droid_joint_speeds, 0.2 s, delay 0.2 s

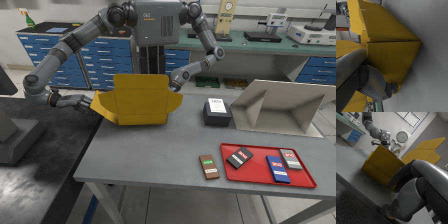R joints -1 65 1 74 135 -90 -98, 425 -434 66, 12 51 -85, 18 83 52, 38, tips 17 20 124, 26 74 125, 6 73 124, -15 74 121. L joints 27 35 -67 110 12 -34 -27, 504 -66 30, 70 -10 -71, 13 99 -1, 4, tips 16 -41 122, 25 -61 124, 6 -61 124, -14 -61 121. Torso joints 717. Base. Camera 1089 -255 584, -71 24 -66, 30 95 3

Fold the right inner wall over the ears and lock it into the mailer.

[-0.28, 0.15, 0.16, 0.71, 0.12, 0.49, 0.29, 0.60, 0.000, 0.000, 0.000, 0.000, 0.000, 0.000, 0.000, 0.000, 0.000, 0.000, 0.000, 0.000, 0.00, 0.00, 0.00, 0.01, 0.00, 0.00, 0.00, 1.00, 0.000, 0.000, 0.000, 0.000, 0.000, 0.000, 0.000, 0.000, 0.000, 0.000, 0.000, 0.000, -0.002, 0.000, 0.000, 0.00]
